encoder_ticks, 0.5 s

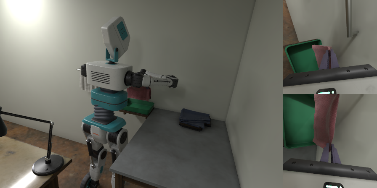R joints 82 40 -84 124 -138 82 -14, 534 -108 248, 70 10 -71, 70 10 71, 9. L joints 86 28 -89 123 42 -100 9, 505 95 247, 70 10 -71, 70 10 71, 7. Torso joints 401. Base. Camera -1006 -801 751, 85 42 -32, 46 -89 6
2979,2508,1092,3457,475,2986,1892,9,3028,2369,1032,3453,2528,910,2146,7,401,0,0,2048

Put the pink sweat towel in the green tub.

2913,2508,1047,3424,286,2907,1932,6,2990,2363,954,3417,2365,956,2172,5,401,0,0,2048
